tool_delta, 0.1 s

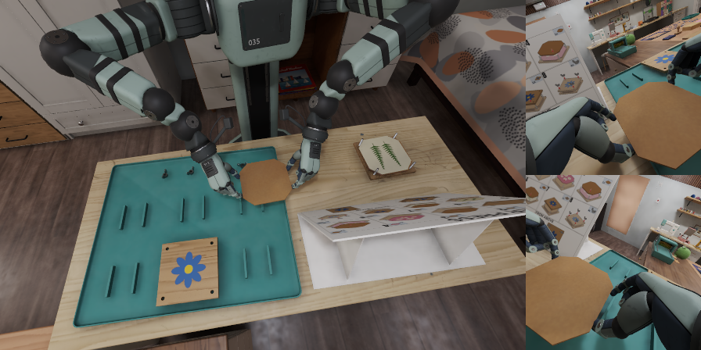R -87 554 304, 46 89 8, 17 1 -99, 30, tips 12 10 104, 13 68 105, 5 37 62, -9 34 55. L 56 554 330, -46 88 -8, -18 0 98, 30, tips 13 -10 104, 13 -69 105, 5 -36 62, -9 -34 55. Base. Camera 619, -3 85 52, 100 4 0

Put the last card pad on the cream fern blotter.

R548494525500501500499t505501500i500500501m500500500r500500500 L458507476500500500501t503500500i500501500m500500500r500500500 B500500500
